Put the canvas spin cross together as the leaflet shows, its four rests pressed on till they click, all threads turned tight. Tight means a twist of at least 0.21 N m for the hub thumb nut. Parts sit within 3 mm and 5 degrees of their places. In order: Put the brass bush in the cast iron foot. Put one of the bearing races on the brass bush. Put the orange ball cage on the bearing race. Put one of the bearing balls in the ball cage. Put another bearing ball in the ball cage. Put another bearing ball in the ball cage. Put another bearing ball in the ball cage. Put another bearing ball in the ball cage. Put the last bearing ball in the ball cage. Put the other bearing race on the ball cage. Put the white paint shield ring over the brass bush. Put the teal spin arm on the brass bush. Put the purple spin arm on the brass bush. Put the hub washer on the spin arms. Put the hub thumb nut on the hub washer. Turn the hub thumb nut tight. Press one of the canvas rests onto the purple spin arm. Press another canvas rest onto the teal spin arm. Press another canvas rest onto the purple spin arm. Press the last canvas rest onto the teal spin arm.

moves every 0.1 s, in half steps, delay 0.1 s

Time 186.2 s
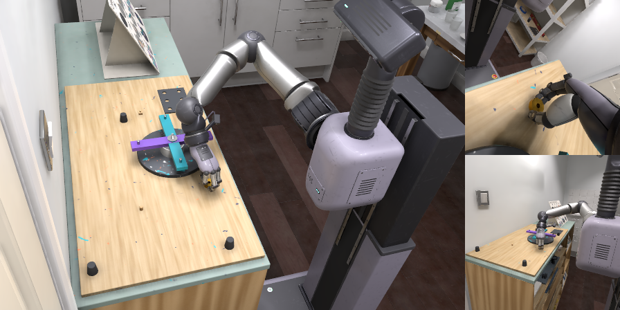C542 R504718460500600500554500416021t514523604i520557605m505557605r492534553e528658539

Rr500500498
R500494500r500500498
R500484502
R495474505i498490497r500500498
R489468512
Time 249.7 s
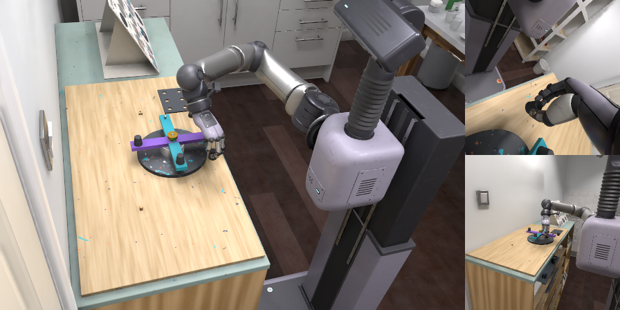C542 R504698473500600500560500420013t513527604i519553605m505552605r492536547e532669544

R470482629500512498500
R475496603500510498500
R483508568
R491516535t499510497i500495499
R497514514
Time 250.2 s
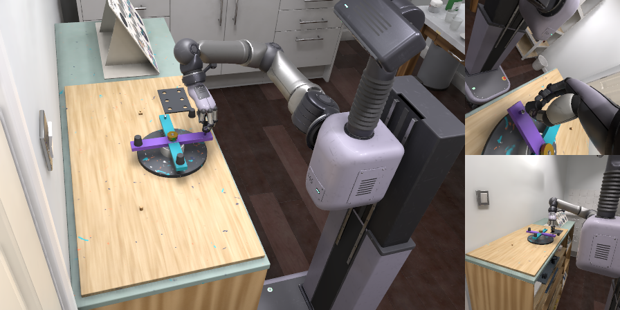C542 R499697496500600499555499416013t513527604i519553605m505552605r492536547e544673550

R499510504502500500500
hold
hold
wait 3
R500500498498500500500t501512496i499494498m500492496
R500500500494500500500t502519493i498490497m500489495r500500501
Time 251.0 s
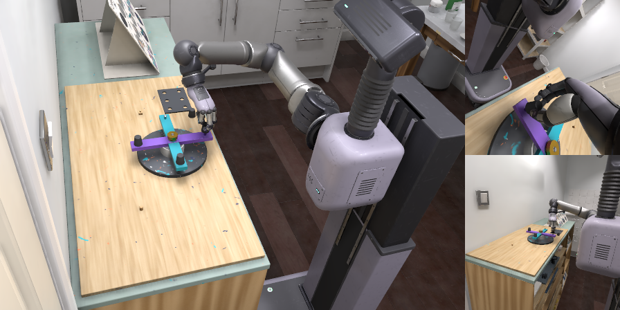C542 R499699497500600500555500416013t512527604i520553605m505552606r492536547e545673551

R500504500492500500500t503521492i498490496
R500506500492500500500i498489496m499488494
R500508500
R500512500t503521492r500500499
R500516498
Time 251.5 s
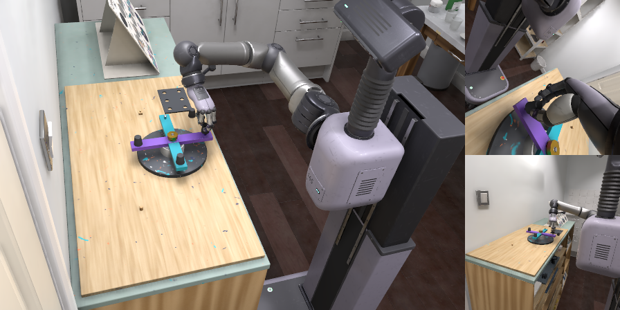C542 R499700497500600495555496416012t512527604i520552605m506552605r492536547e546674551

R501520496
R501522496
R501522496
R500522498
R499524498
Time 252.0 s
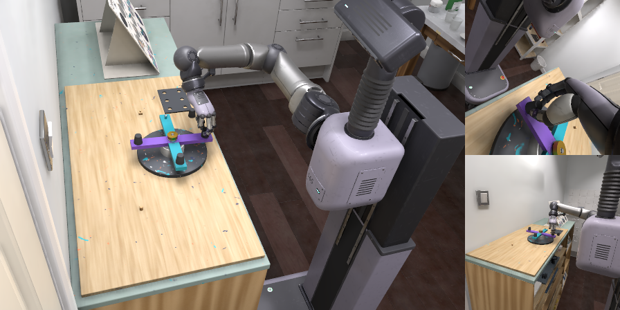C542 R499703497500600495555495416012t512527604i520552605m505552605r492536547e546674552

R498522500
Rt503522491i499490497m499489496
R498512501500500498500
R498502501
R496494499
